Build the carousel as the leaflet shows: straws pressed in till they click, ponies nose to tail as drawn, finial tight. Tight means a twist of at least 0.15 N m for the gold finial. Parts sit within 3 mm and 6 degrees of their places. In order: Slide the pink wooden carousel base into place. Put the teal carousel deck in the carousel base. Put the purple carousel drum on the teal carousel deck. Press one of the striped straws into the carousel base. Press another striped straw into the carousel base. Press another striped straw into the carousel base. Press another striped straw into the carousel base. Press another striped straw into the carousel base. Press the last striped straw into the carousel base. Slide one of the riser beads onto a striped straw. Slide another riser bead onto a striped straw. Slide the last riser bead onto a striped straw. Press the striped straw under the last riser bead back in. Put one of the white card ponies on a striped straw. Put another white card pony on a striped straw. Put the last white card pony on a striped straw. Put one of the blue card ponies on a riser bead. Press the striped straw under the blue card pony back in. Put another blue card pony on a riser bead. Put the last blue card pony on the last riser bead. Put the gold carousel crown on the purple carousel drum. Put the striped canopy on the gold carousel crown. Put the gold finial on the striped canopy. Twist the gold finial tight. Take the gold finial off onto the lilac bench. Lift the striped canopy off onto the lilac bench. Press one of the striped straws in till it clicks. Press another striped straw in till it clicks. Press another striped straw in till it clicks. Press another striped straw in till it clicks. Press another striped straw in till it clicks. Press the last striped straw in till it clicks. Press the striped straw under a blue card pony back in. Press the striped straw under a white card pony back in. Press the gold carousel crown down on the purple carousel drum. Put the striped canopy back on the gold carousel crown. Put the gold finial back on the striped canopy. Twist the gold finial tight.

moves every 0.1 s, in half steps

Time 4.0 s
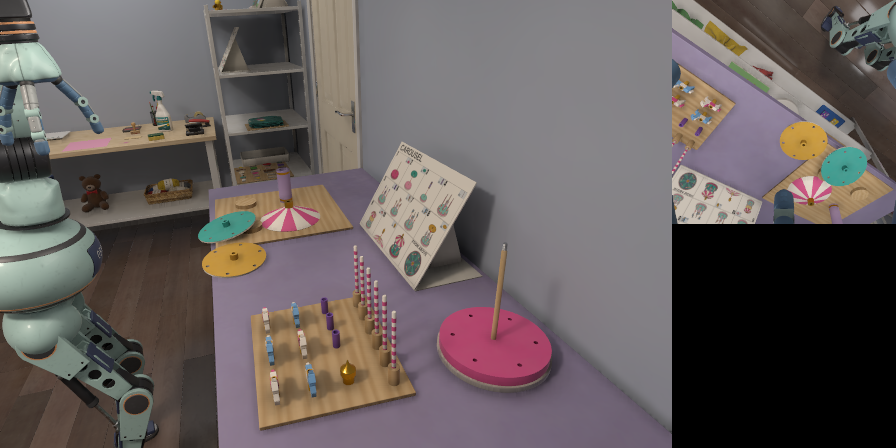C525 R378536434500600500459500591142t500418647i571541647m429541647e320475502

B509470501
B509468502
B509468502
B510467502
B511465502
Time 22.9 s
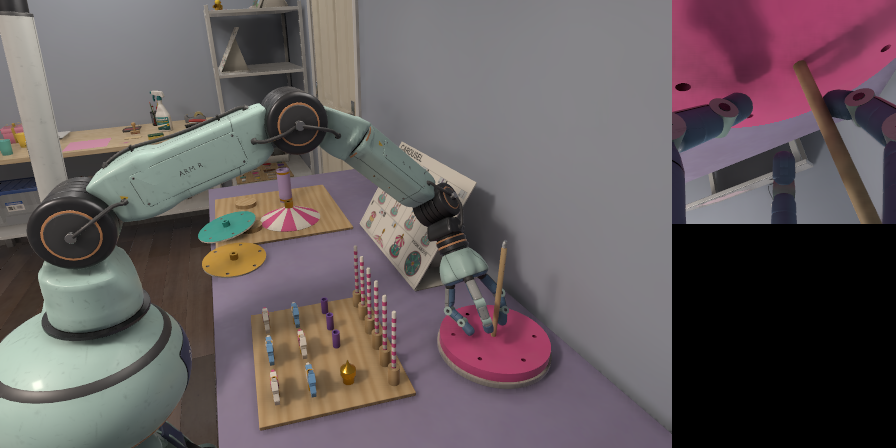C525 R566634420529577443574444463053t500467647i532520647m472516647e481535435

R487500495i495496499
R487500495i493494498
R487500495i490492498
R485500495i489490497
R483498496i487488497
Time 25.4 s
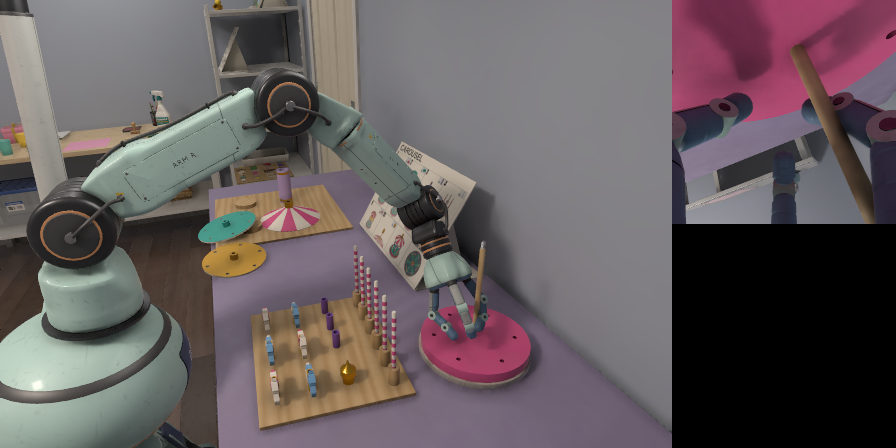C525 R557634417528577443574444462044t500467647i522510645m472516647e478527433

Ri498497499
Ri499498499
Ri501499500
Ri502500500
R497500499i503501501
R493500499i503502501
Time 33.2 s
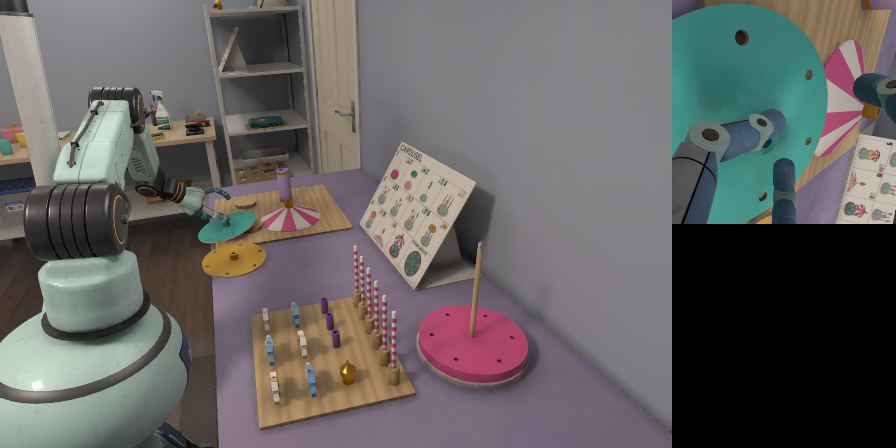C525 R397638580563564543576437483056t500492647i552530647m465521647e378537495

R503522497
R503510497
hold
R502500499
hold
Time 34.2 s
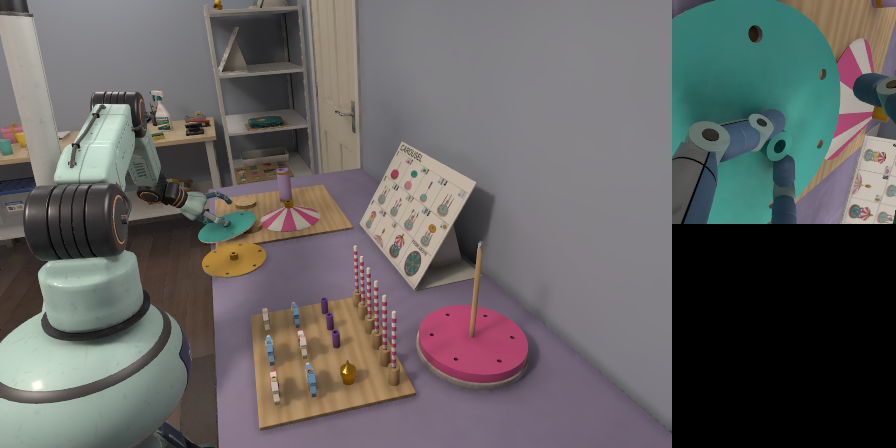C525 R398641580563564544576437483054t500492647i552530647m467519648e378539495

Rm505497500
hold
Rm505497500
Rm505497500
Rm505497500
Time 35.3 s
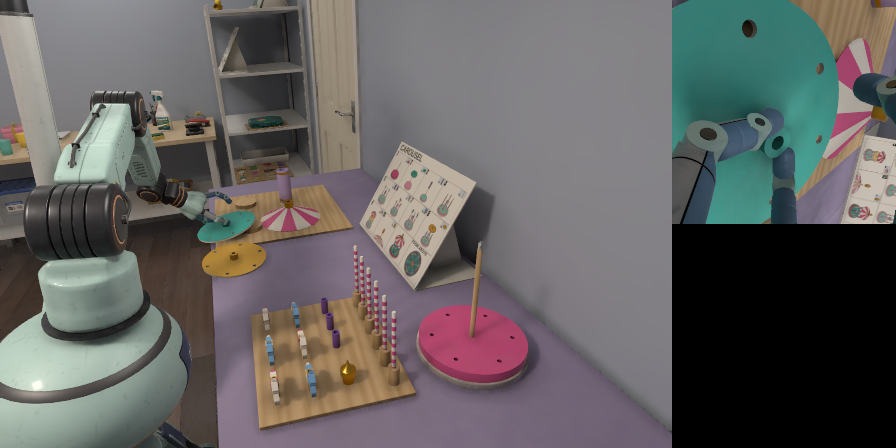C525 R398640580563564543576437483050t500491647i552530647m474515649e378538495

R513452495498498501500
R532442489495496504500
R560430478491492506500
R583424466490490508500
R598422454490488508500
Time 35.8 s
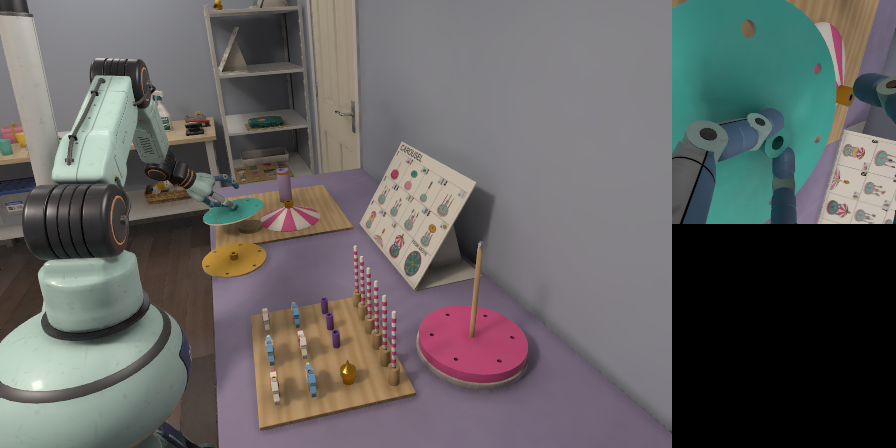C525 R409624575558569544579439490050t500491647i552530647m474515649e388519488

R604426447489488509500
R602430443489488509500
R604430438490486508500
R603434434490484508500
R601438431490484508500
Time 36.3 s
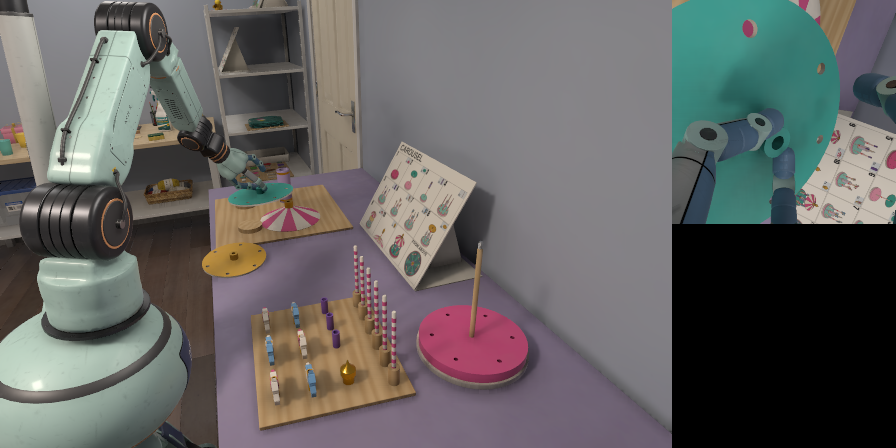C525 R437605559546577545584446507050t500491647i552530647m474515649e408496469

R601442429492484507500
R598446428492484507500
R592452428494486507500
R581460433494486507500
R574464437496486506500
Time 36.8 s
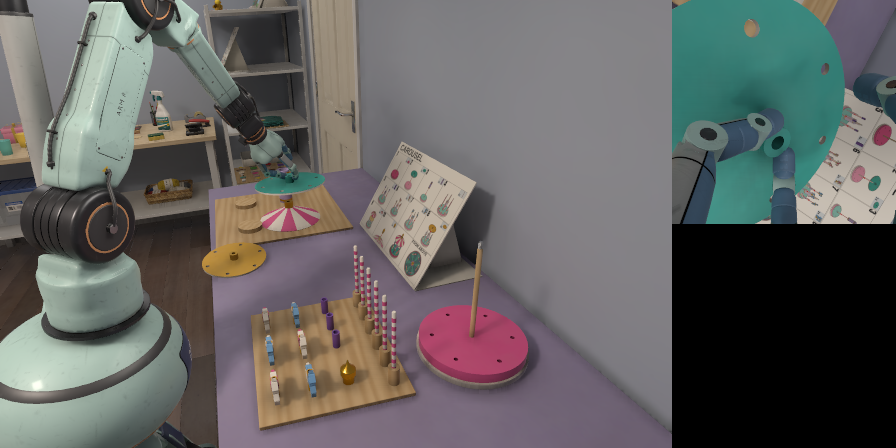C525 R462591540534582546585453522050t500491647i552530647m474515649e419484449

R566468441495486504500
R565470441497486503500
R566470439498486505500
R572470432498486505500
R576470426498484505500
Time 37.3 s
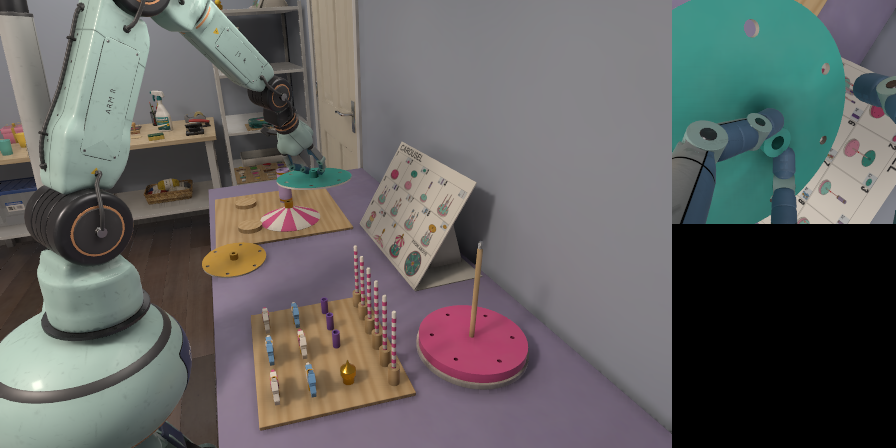C525 R481583523524584548584457533050t500491647i552530647m474515649e424480436

R582468415500482504500
R589468405502482504500
R589472401501482502500
R588476397501482502500
R587480395501482502500
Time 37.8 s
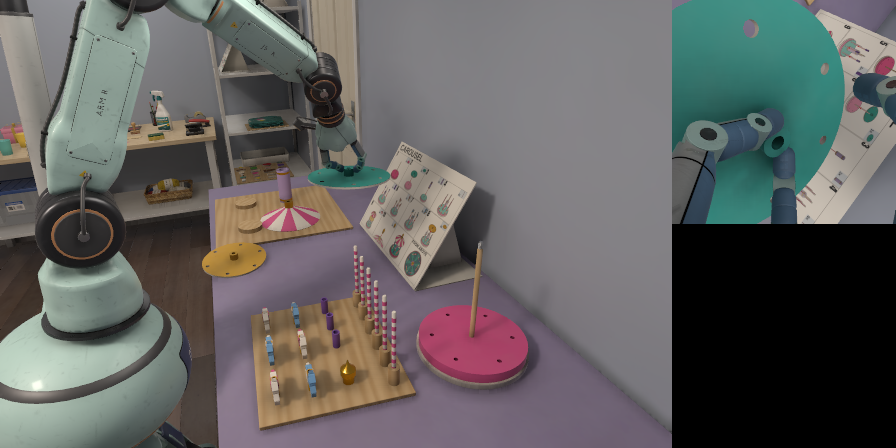C525 R504575498513584552579459546050t500491647i552530647m474515649e431479426

R586484394503482501500
R584488392503484501500
R581494391503486501500
R578498390504486500500
R579502388506486500500
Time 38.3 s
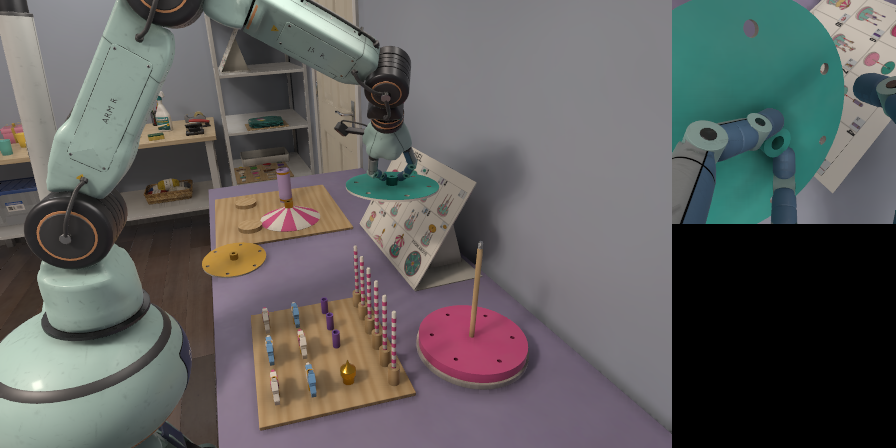C525 R526572468503582557572459556050t500491647i552530647m474515649e446486418

R579508386506486500500
R576514389506488498500
R574520390506490498500
R574524390506490498500
R570526400506492498500
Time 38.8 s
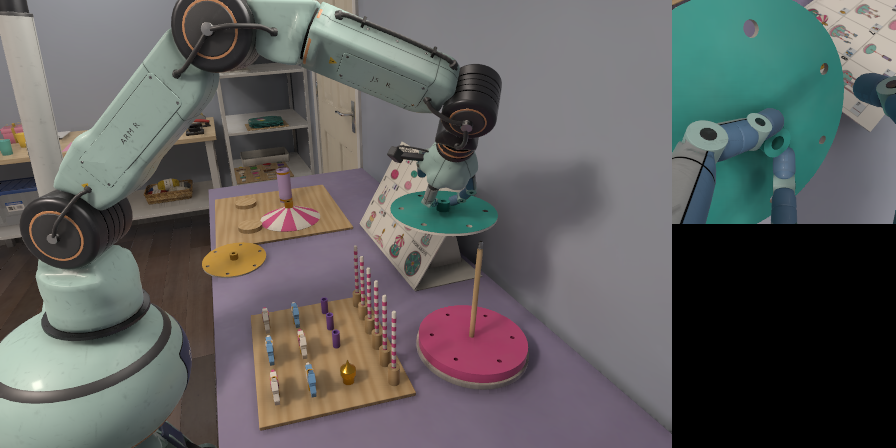C525 R544575441498579561565455561050t500491647i552530647m474515649e466501405

R563524416506494498500
R548516442505496496500
R532510467503498497500
R514504486
hold
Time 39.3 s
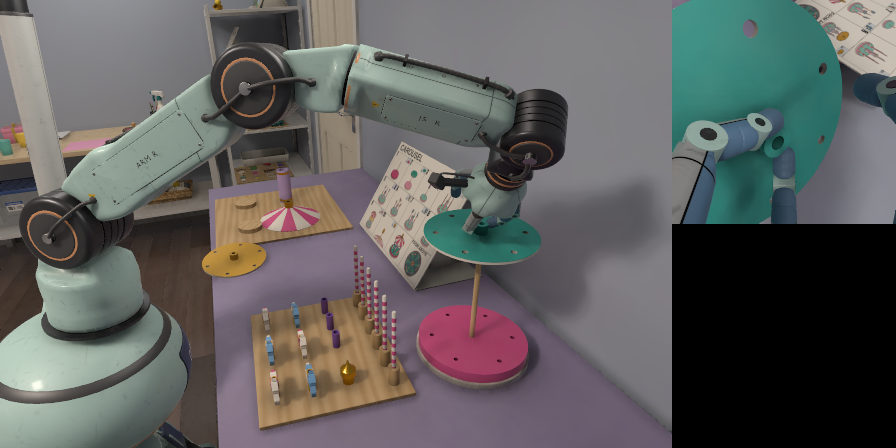C525 R558580424496577564561451562050t500491647i552530647m474515649e476516397

hold
hold
R503502501497502499500
R505504502495506498500
R503506503495506498500
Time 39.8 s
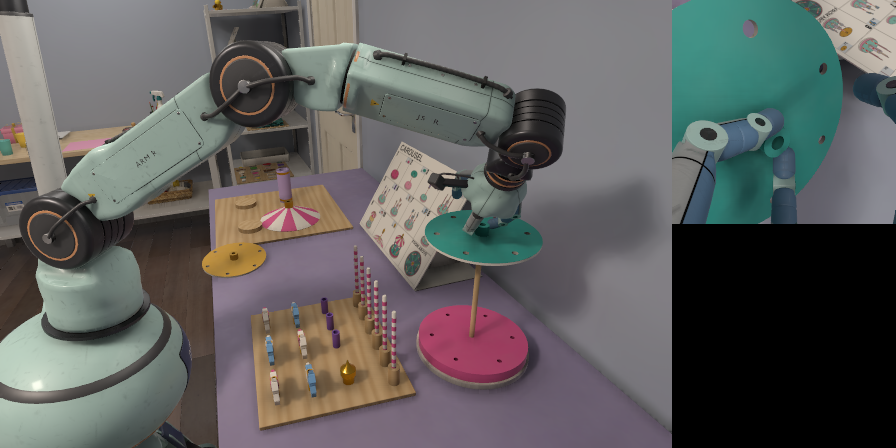C525 R558581424498578563562452562050t500491647i552530647m474515649e475515398

R503510501496504500500
R500516500
R502522499
R500532500
R500542500
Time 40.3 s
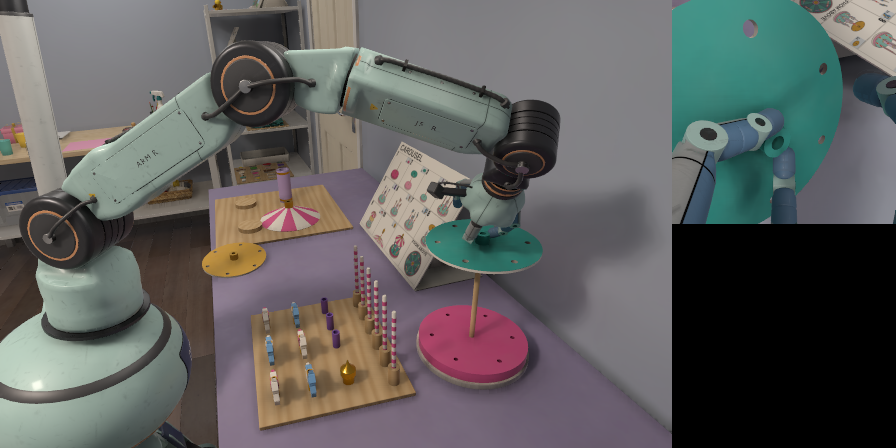C525 R559586424499579561563453562050t500491647i552530647m474515649e476515398

R500552500
R500560500
R500570500
R502582499
R502588499
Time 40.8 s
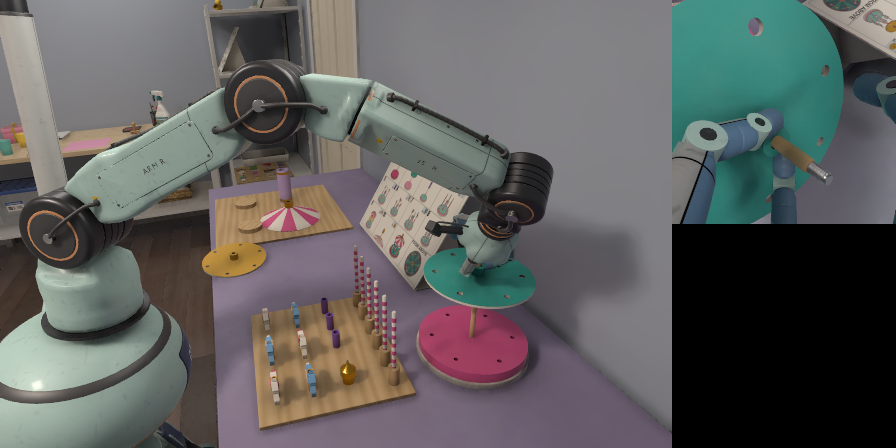C525 R558604424499579561563453562050t500491647i552530647m475515649e480522398

R502590499
R500590500499502498500
R500588500t500502500
R500578500t500503499
R500566500t500505499
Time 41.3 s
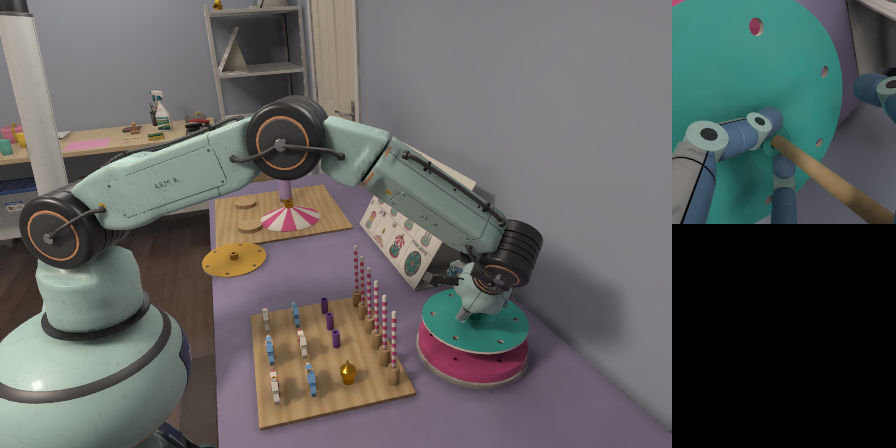C525 R559627424500579561563453561050t500490647i552530647m475515649e485534397

R500548500t500506498
R500532500t500507497
R500516500t500507496
R502504499
hold
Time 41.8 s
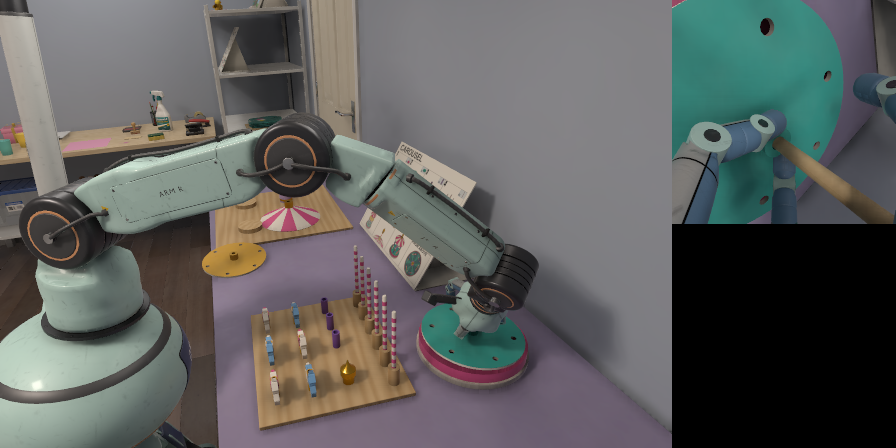C525 R558635424500579561563453561048t500493646i552530647m474515649e486539397

hold
R500500500
hold
hold
R500498500
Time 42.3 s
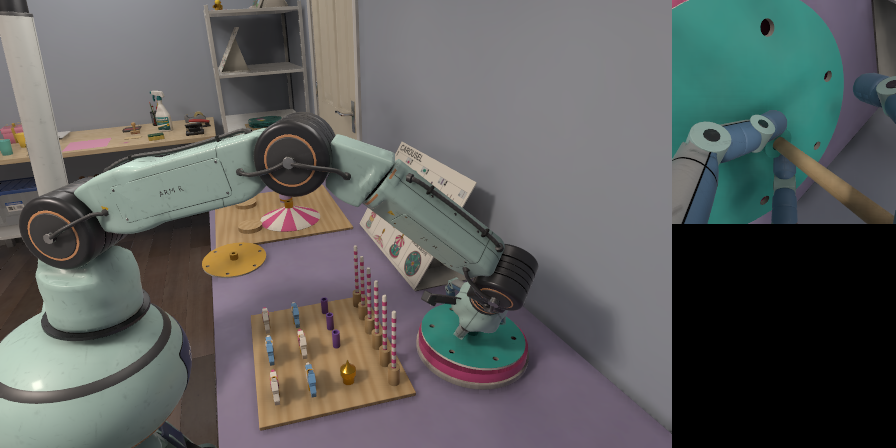C525 R558635424500579561563453561048t500493646i552530647m474516649e486539397

R498500501
R498500501
hold
hold
R500500500500496500500
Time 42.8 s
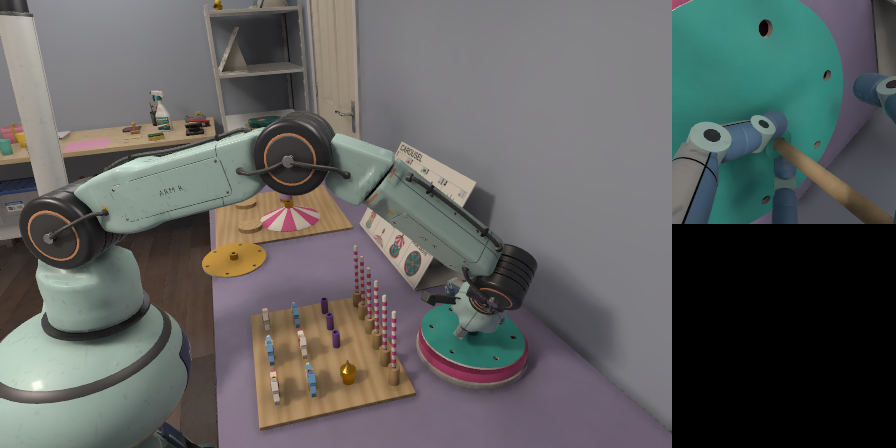C525 R558635424500579561563453561048t500494646i552530647m474516649e486538397

R499500498500492500500
R499500498501490502500
R500500500501490502500
R502500499500490500500
R502500499500490500500
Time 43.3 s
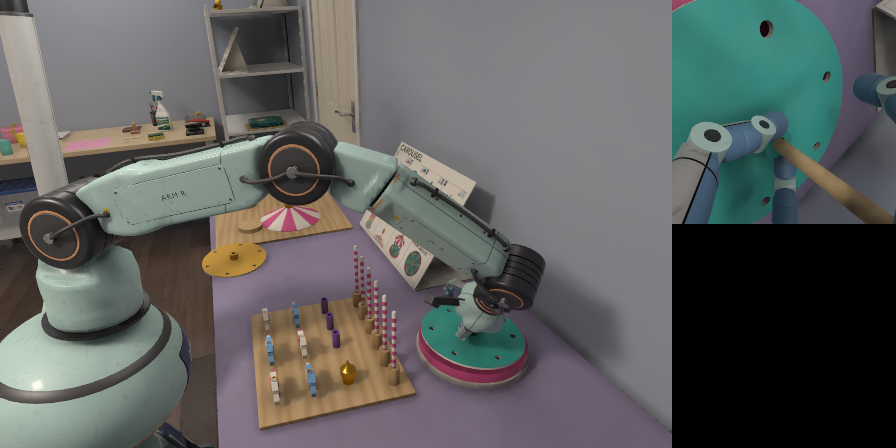C525 R558635424495579561559453566048t500494646i552530647m474516649e487542396

R500504500
R500508500
R500506500
hold
hold
hold
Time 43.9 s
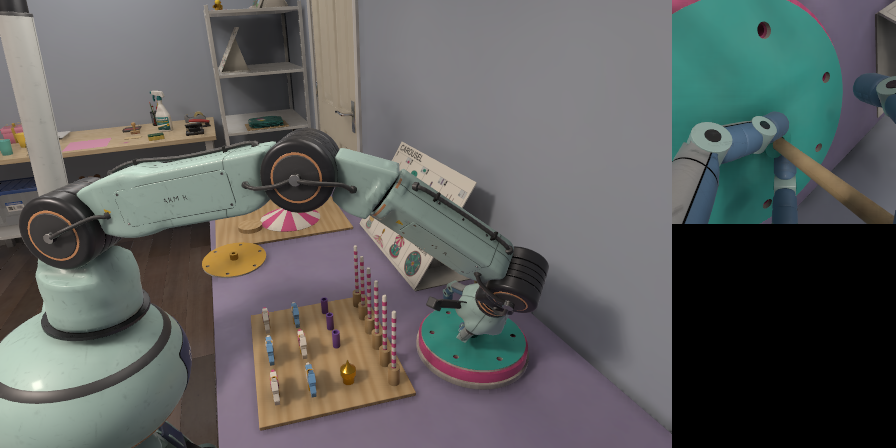C525 R558636424493579561557453568048t500495645i552530647m474516649e487545396

R500502500500498500500
hold
R500504500
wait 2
Rt500497501m504497499
Rt500499501m501499500
Rt500499500i501501500m499500500
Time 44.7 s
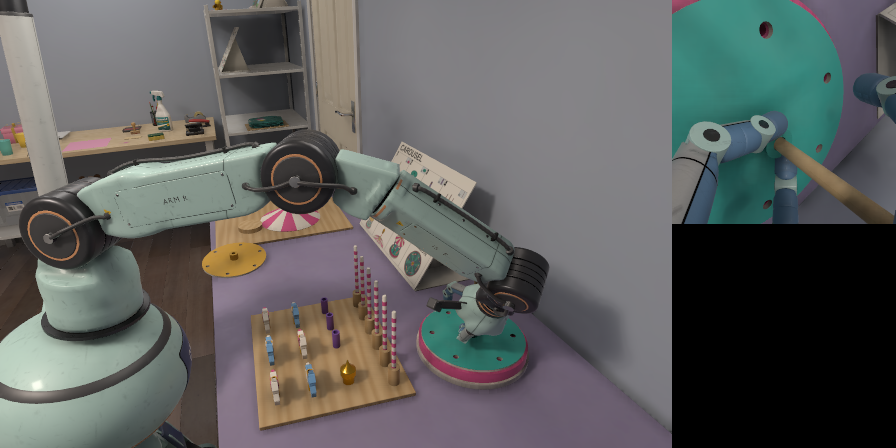C525 R558637424492579561556453568049t500494646i552530647m474517649e488545396

Rt500498500i503502500m497502500
Rt500496499i505503500m495502499
Rt500473500i512507500m488506497
Rt500469500i508504500m492503498
Rt500476501i502501500m495501498
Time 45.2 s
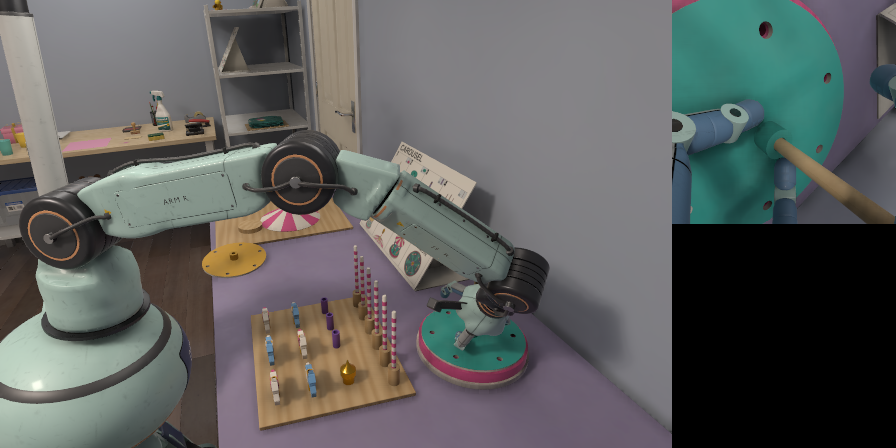C525 R558637424492579561556453568078t500473644i562535647m464522647e488545396

Rt500483501i495497499m500499499
R500502500t500484503i493496500
R500500500t500483503i492496500
R498494496t500483503i492496500
R498486494t500483502i491495500
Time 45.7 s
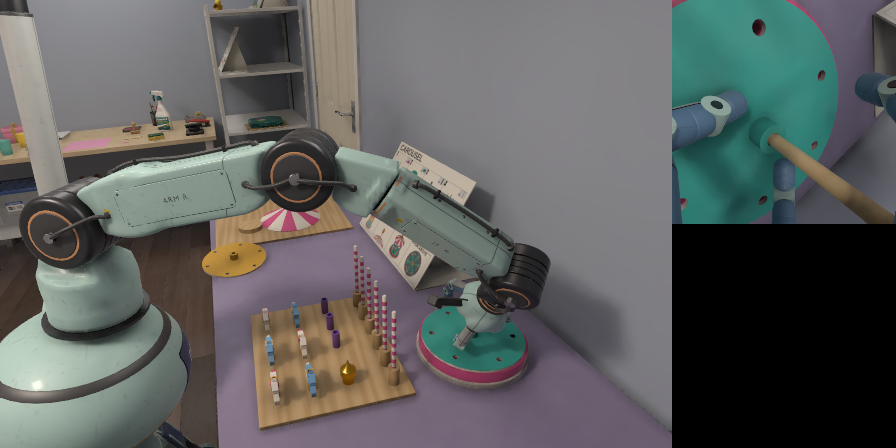C525 R558635424492579561556453568077t500461646i551530647m465520647e487544396

R499478492t500486502i491495500
R501468487t500491501i491495500
R502446478t500504500i491495500
R499424470499498498500t500509499i491495500
R479406465497496497500t500510499i492495500
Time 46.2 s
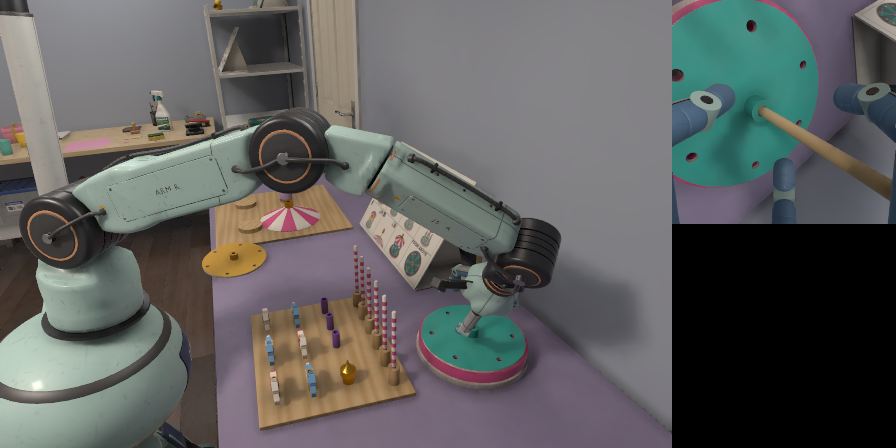C525 R558621418493579560555453569070t500456647i539522647m465520647e485537394

R451398466495492498500
R422404478494490496500i497498500
R402418497494490496500
R387438525492488497500
R385458547492486497500
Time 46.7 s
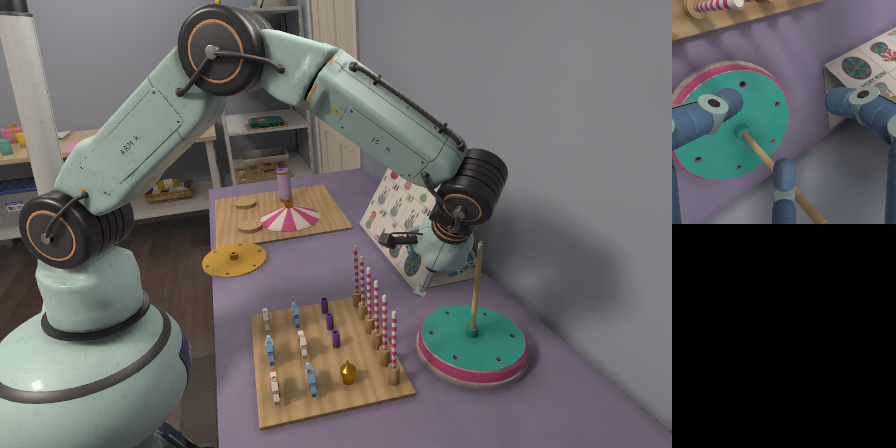C525 R537600416492583555548454575065t500460646i535520647m465520647e468505397

R390474569491486495500
R398486585491486495500
R409496600491484495500
R419502609493482492500
R428506614492482490500
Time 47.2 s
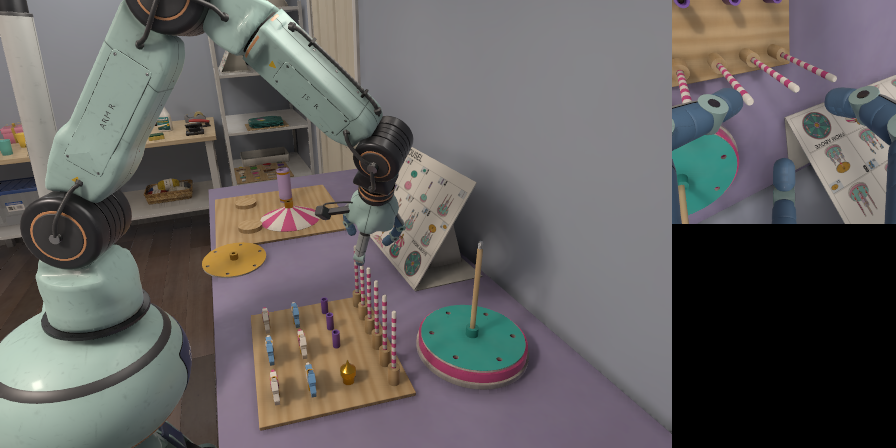C525 R509597442491588547532458585065t500460646i535520647m465520647e449487410

R434510620490482491500
R443510620490480491500
R448512623492478490500
R454512625492478490500
R457512628490478491500
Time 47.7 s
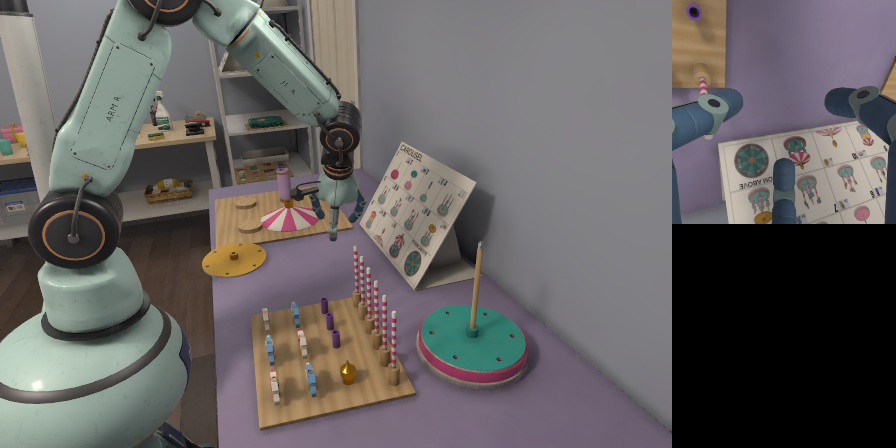C525 R494601475491593536511465593065t500460646i535520647m465520647e441484425

R461510628489476489500
R462508630491474489500
R464508629490474491500
R465506631490474491500
R466502628489472489500
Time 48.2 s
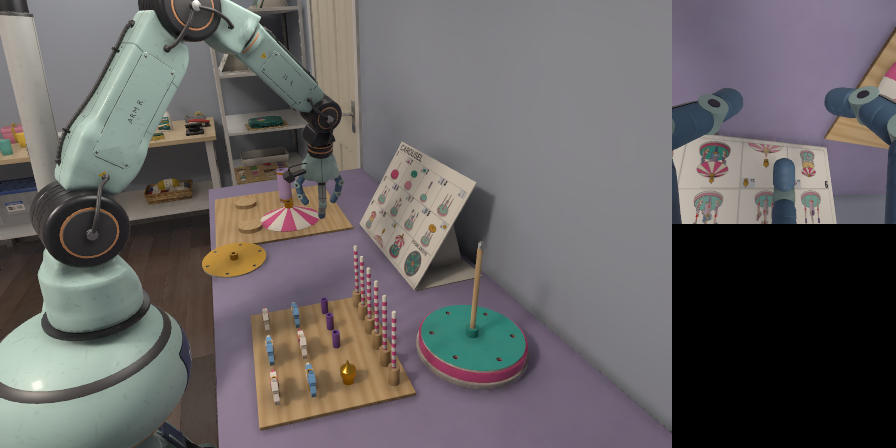C525 R484603510493597524485476596065t500460646i535520647m465520647e440490443

R464500629489472489500
R462496630490472491500
R461494628488470492500
R456488626488470492500
R449484624491472493500
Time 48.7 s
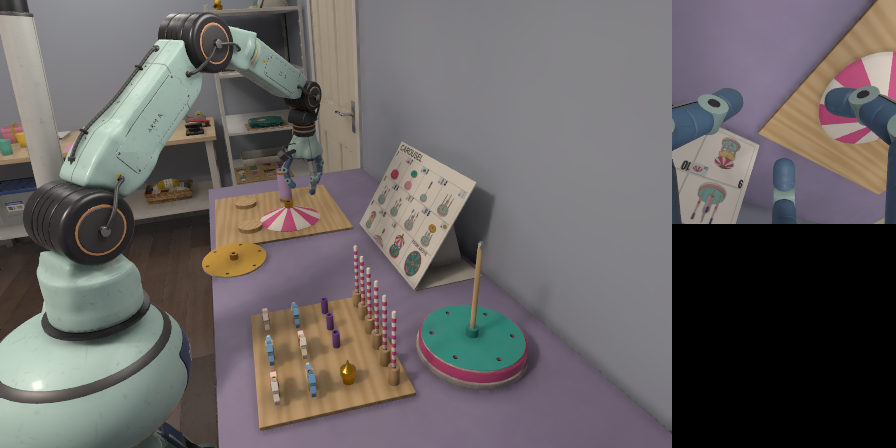C525 R474601541496599511460488591065t500460646i535520647m465520647e437504465

R441478619491472493500
R433478611489472494500
R431486595491476495500
R435498578494480496500
R455508553497486497500
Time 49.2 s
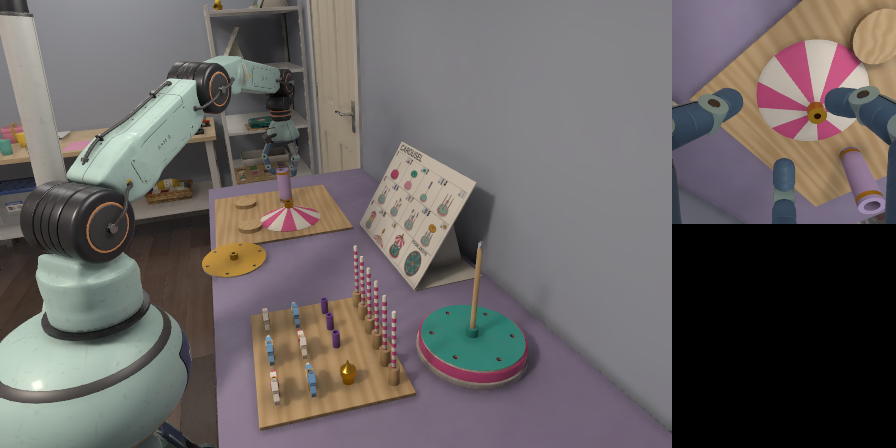C525 R455597569500600501438499579065t500460646i535520647m465520647e428526486

R473514530497492499500
R490508513
hold
hold
hold
B500501500
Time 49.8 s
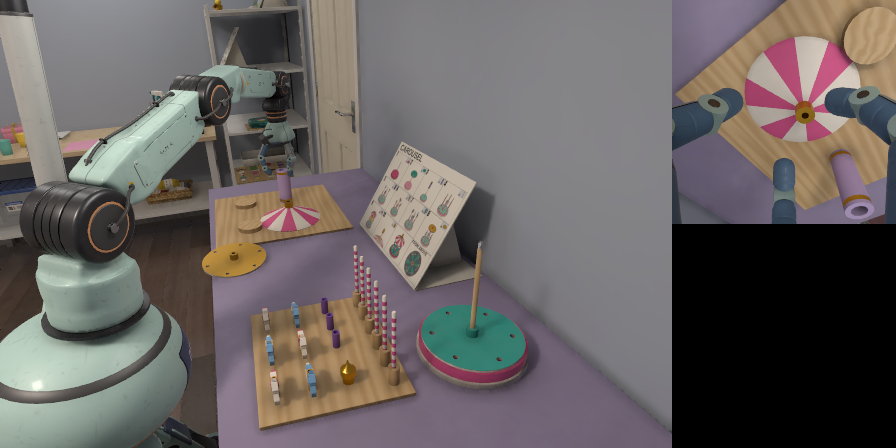C525 R453599572500600500437500577065t500460646i535520647m465520647e427533490

B500504499
B501508499
R499502503 B502513498
B503517498
B503521497
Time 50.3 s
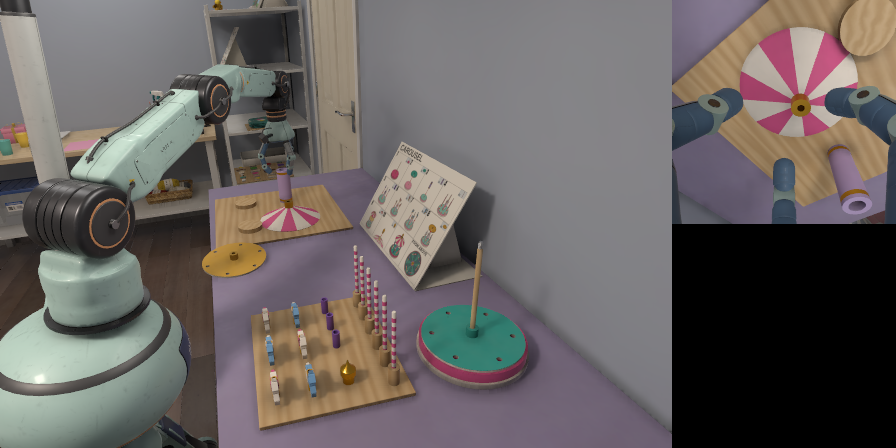C525 R453599576500600500437500578065t500460646i535520647m465520647e425533494

B503525497
B503528496
B504531496
B505533495
B505535495
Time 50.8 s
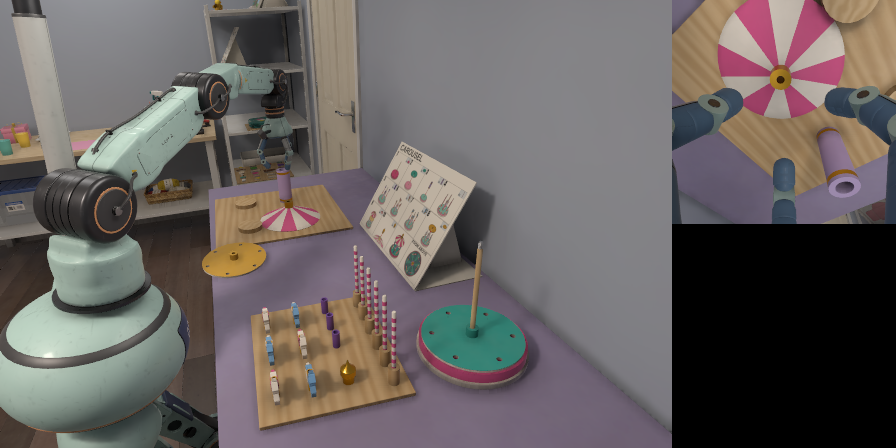C525 R450599590500600500438500579065t500460646i535520647m465520647e421533509

B505536495
B505537495
B505538495
B505538495
B505538495
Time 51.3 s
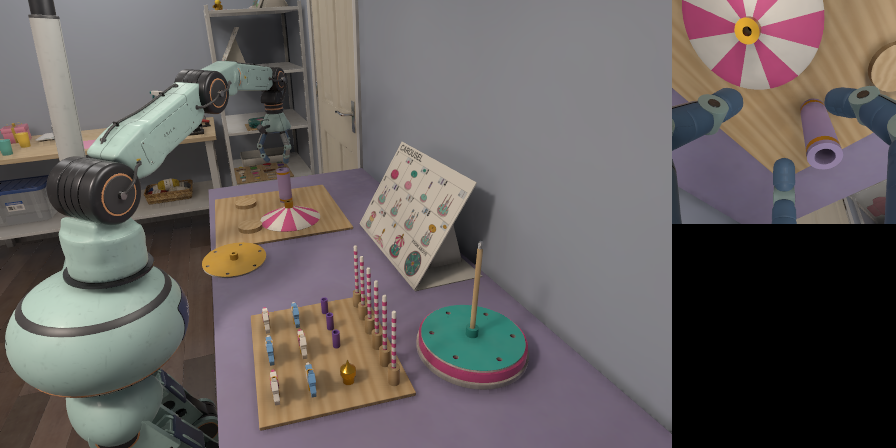C525 R446599609500600500440500580065t500460646i535520647m465520647e416533528

B505536495
B505535495
B504532495
B504530496
B504527496
